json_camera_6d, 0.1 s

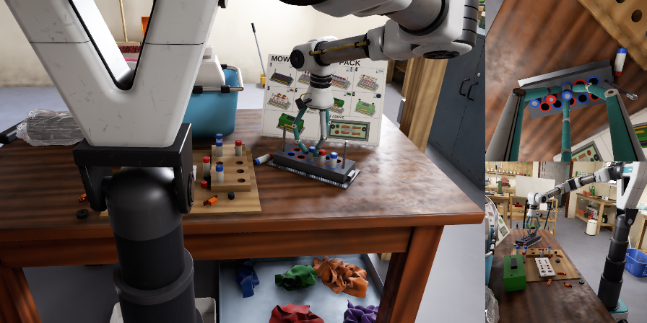R 209 -33 1157, -1 86 50, -22 -49 84, 27, tips 0 -18 199, 18 11 199, -16 10 200. Base. Camera 596, 0 -88 -47
{"arm": {"position": [0.209, -0.033, 1.157], "rotation": [-0.976, 0.104, -0.193, -0.219, -0.494, 0.842], "gripper": 0.027, "thumb": [0.000, -0.018, 0.199], "index": [0.018, 0.011, 0.199], "middle": [-0.016, 0.010, 0.200]}, "base": [0.000, 0.000, 0.000]}

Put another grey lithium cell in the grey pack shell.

{"arm": {"position": [0.209, -0.033, 1.157], "rotation": [-0.976, 0.104, -0.192, -0.219, -0.494, 0.842], "gripper": 0.031, "thumb": [0.000, -0.022, 0.200], "index": [0.019, 0.011, 0.199], "middle": [-0.018, 0.011, 0.200]}, "base": [0.000, 0.000, 0.000]}
